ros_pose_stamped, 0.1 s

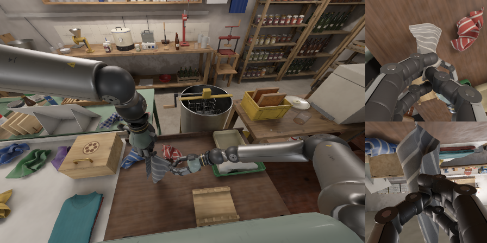R 399 10 151, 0 94 -34, -100 0 0, 0, tips 0 -3 145, 23 -2 144, 0 11 148, -23 -3 145. L 399 96 340, -1 0 -100, 87 -49 0, 0, tips 0 7 145, 23 5 144, 0 -10 149, -23 4 144. Base. Camera 135 -10 778, 68 -7 -73, -11 -99 0
right_pose: {position: {x: 0.3994, y: 0.0105, z: 0.1510}, orientation: {x: -0.580, y: 0.576, z: 0.407, w: 0.408}}
right_gripper: {position: 0.0000}
right_thumb: {thumb_x: 0.0000, thumb_y: -0.0034, thumb_z: 0.1454}
right_index: {index_x: 0.0230, index_y: -0.0015, index_z: 0.1441}
right_middle: {middle_x: 0.0000, middle_y: 0.0113, middle_z: 0.1485}
right_ring: {ring_x: -0.0230, ring_y: -0.0032, ring_z: 0.1446}
left_pose: {position: {x: 0.3987, y: 0.0961, z: 0.3397}, orientation: {x: -0.863, y: -0.504, z: 0.004, w: 0.000}}
left_gripper: {position: 0.0001}
left_thumb: {thumb_x: 0.0000, thumb_y: 0.0075, thumb_z: 0.1452}
left_index: {index_x: 0.0230, index_y: 0.0055, index_z: 0.1442}
left_middle: {middle_x: 0.0000, middle_y: -0.0103, middle_z: 0.1488}
left_ring: {ring_x: -0.0230, ring_y: 0.0040, ring_z: 0.1440}
base: {forward: 0.0000, left: 0.0000, turn_left: 0.000}

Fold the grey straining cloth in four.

right_pose: {position: {x: 0.4020, y: 0.0044, z: 0.1575}, orientation: {x: -0.593, y: 0.594, z: 0.382, w: 0.386}}
right_thumb: {thumb_x: 0.0000, thumb_y: 0.0083, thumb_z: 0.1396}
right_index: {index_x: 0.0230, index_y: -0.0014, index_z: 0.1447}
right_middle: {middle_x: 0.0000, middle_y: -0.0002, middle_z: 0.1443}
right_ring: {ring_x: -0.0230, ring_y: -0.0041, ring_z: 0.1442}
left_pose: {position: {x: 0.4001, y: 0.1052, z: 0.3371}, orientation: {x: -0.855, y: -0.519, z: 0.010, w: -0.007}}
left_gripper: {position: 0.0002}
left_thumb: {thumb_x: 0.0000, thumb_y: -0.0039, thumb_z: 0.1396}
left_index: {index_x: 0.0230, index_y: 0.0058, index_z: 0.1440}
left_middle: {middle_x: 0.0000, middle_y: 0.0026, middle_z: 0.1438}
left_ring: {ring_x: -0.0230, ring_y: 0.0040, ring_z: 0.1436}
base: {forward: 0.0002, left: -0.0001, turn_left: 0.000}
